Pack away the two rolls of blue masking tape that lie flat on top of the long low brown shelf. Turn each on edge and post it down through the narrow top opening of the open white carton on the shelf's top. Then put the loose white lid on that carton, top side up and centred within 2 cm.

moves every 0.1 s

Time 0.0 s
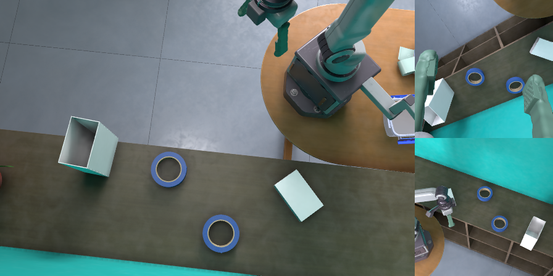C579 R525683341500600501562500422100

hold
R495503499498503498500
R488509496495507495500
R482514495492512493500
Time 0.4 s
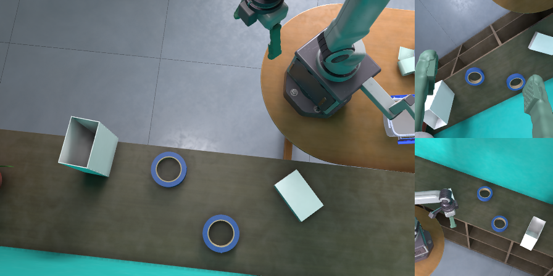C579 R522685340505600495556493417100

R478517494491515491500
R473520492489517489500
R467524491486521487500
R464526491485523486500
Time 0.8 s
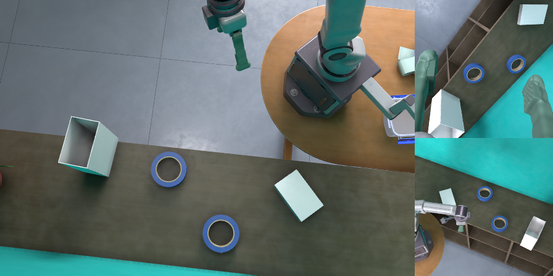C579 R509695337518595474527470409100

R463527490484524486500
R462527489484524486500
R461526490485524486500
R461526490485524485500
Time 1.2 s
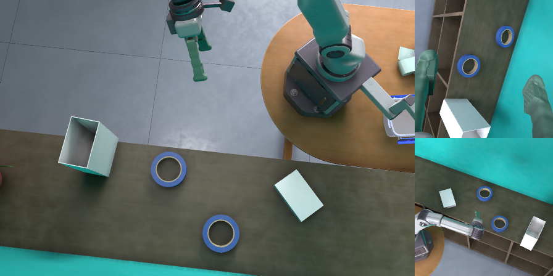C579 R493707332524581446485448416100

R461526490484524485500
R461526490484524486500
R461526491485524486500
R460525491485524486500
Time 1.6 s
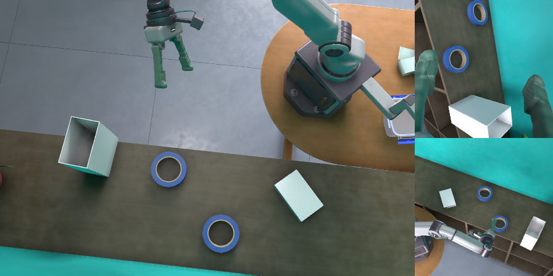C579 R476718328516560422446439442100

R459525490484524486500
R459526490484524486500
R459526491485524486500
R459525491485524486500
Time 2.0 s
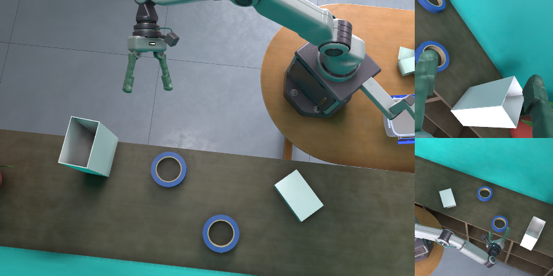C579 R458730324496538408418446481100

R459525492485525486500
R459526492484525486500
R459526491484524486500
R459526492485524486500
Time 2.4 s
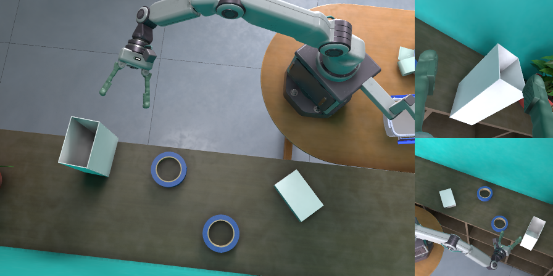C579 R440741321469520407409466524100

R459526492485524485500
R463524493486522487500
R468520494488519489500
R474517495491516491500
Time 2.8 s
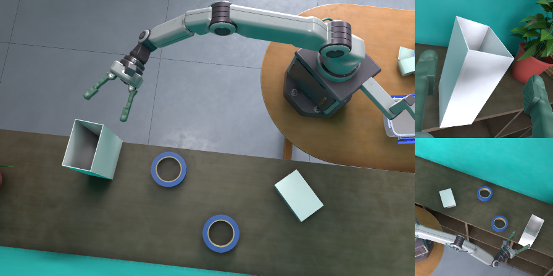C579 R425752318444511418417492555100

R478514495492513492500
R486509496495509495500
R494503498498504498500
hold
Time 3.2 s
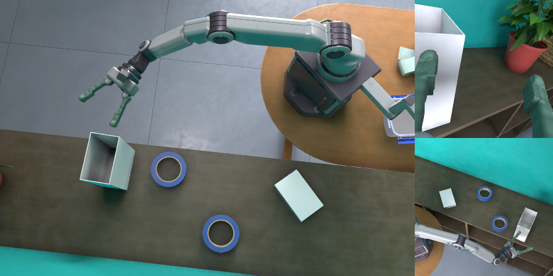C579 R420755317436510424423501564100

hold
hold
hold
R506500496501496500500
R512501493502491499500
